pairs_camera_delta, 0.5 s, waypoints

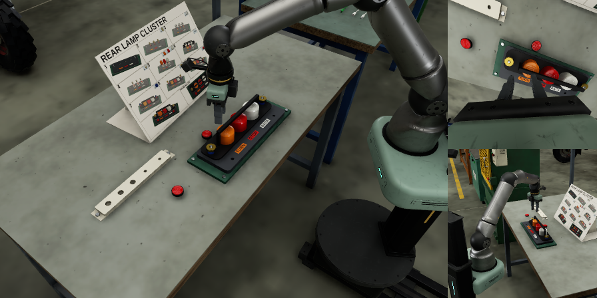R -10 -97 1000, 0 69 72, 20 -71 68, 35. Base. Camera 810, 1 -69 -73

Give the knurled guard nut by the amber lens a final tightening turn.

position x=-25 y=+68 z=+21 rotation rx=+0.2 ry=-16.9 rz=-17.5 | base forward=+0 left=+0 turn_left=+0.0
